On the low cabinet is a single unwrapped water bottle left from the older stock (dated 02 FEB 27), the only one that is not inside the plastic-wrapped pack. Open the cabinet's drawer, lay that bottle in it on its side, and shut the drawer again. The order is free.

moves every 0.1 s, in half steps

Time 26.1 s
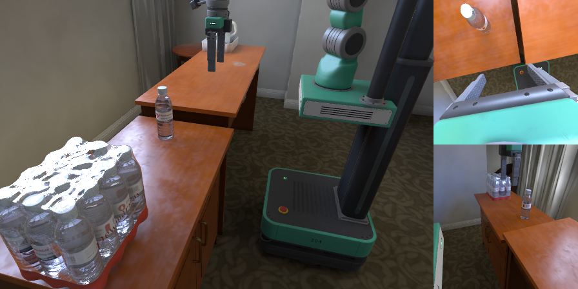C532 R505564482500600500524500597110e592480511

R500500500500500500460
R501504496500498502460
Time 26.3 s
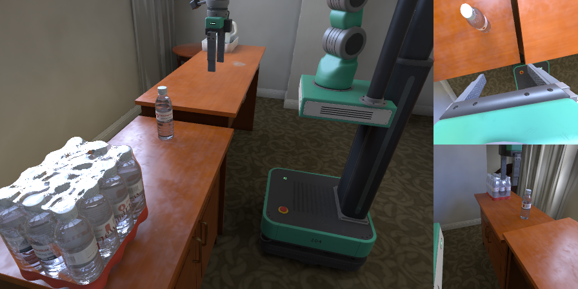C532 R505564482500600500524500597110e592480511

R502510491502496501460
R505520480507490504500
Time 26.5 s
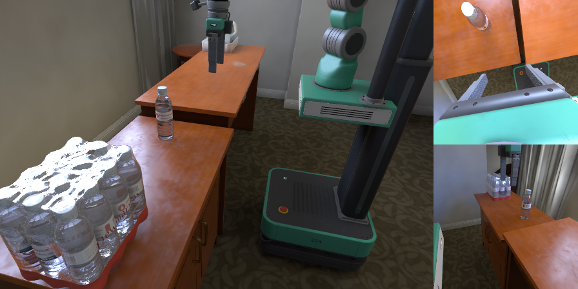C532 R505566481499600501522499598096e592480510

R507534469512482507460
R511546454517474510460
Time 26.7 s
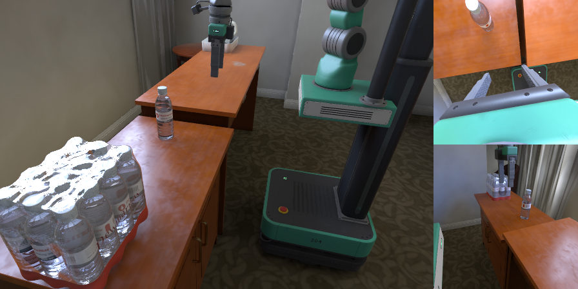C532 R506569477496600505515495599078e592480508

R514556447519470512460
R513558443519470512460
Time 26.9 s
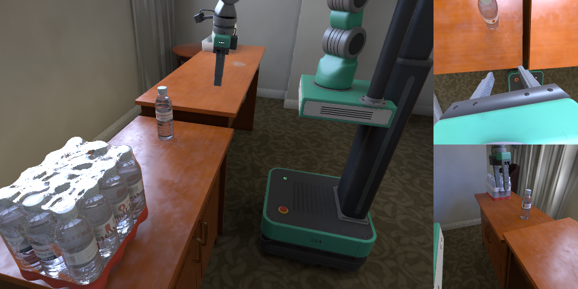C532 R507575472491599512505489599060e592481504

R513560443520470514460
R512560441522468513500
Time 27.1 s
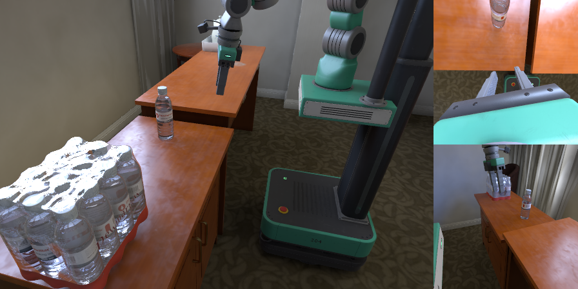C532 R508581466486597517495482598042e592483499

R512558441522468513500
R512558439520468514500
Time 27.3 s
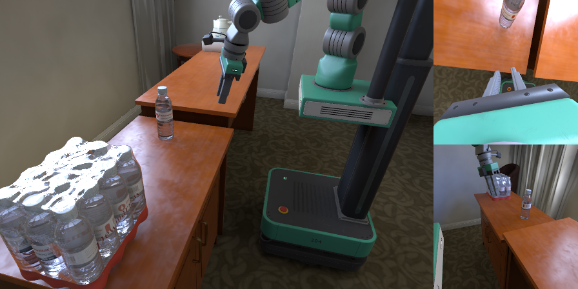C532 R509587460479595523485474595025e592485493

R514560441520468514500
R514560441519468512500
